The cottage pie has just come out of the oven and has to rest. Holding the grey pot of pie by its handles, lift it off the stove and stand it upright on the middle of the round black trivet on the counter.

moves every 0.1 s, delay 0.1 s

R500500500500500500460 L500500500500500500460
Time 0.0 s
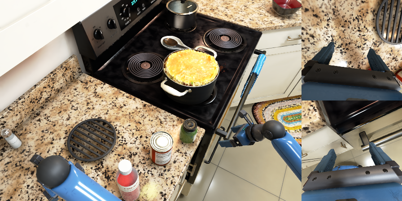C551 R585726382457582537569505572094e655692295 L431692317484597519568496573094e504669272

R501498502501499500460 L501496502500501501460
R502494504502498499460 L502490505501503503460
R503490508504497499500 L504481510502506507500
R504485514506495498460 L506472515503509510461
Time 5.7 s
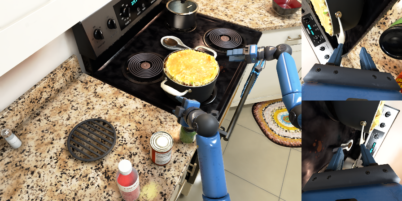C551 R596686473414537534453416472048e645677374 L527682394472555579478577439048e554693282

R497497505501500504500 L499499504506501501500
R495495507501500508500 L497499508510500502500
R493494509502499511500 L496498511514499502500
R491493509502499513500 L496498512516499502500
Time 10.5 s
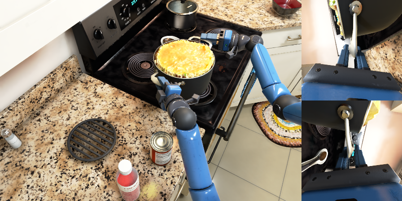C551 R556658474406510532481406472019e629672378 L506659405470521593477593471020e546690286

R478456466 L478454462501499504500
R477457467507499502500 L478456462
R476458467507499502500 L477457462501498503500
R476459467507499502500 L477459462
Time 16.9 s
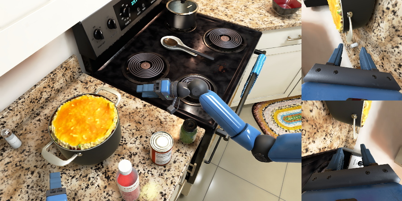C551 R489675406406529520466411469048e602685346 L427672313461541582485586450048e517690251

L501498500
R500499499
hold
hold
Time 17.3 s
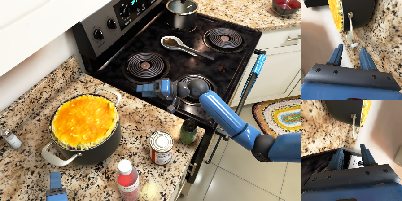C551 R488675405406529520466411469048e602685346 L427672313461541582485586450048e517690251

hold
hold
L500500500
hold
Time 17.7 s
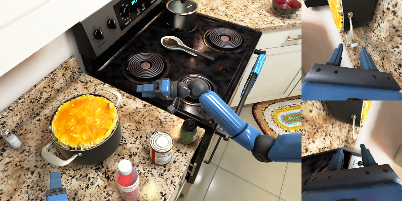C551 R489675405406529520466411469048e602685346 L427672313461541582485586450048e517690251

hold
hold
hold
hold
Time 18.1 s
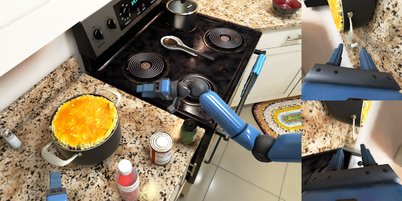C551 R488675405406529520466411469048e602685346 L427672313461541582485586450048e517690251

done
